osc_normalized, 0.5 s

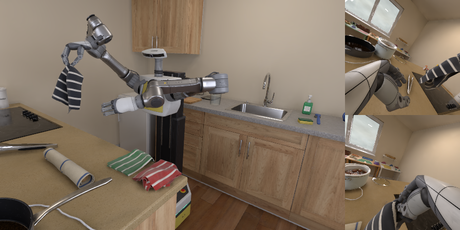R 702 -14 1333, 37 0 -93, 76 -58 30, 0, tips 18 45 132, 24 60 135, 7 60 134, -11 56 132. L 653 219 1151, 0 -93 -38, -100 0 0, 34, tips 15 -26 134, 25 -76 135, 7 -76 135, -11 -76 131. Base. Camera 1222 1023 1400, -77 -58 -28, -61 79 4

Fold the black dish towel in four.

[-0.004, 0.006, -0.001, 0.000, 0.000, 0.000, 1.00, 0.000, 0.000, 0.000, 0.000, 0.000, 0.000, 0.000, 0.000, 0.000, 0.000, 0.000, 0.000, -0.001, 0.002, 0.000, 0.000, 0.000, 0.000, 0.34, 0.000, 0.000, 0.000, 0.000, 0.000, 0.000, 0.000, 0.000, 0.000, 0.000, 0.000, 0.000, 0.000, 0.000, 0.000]
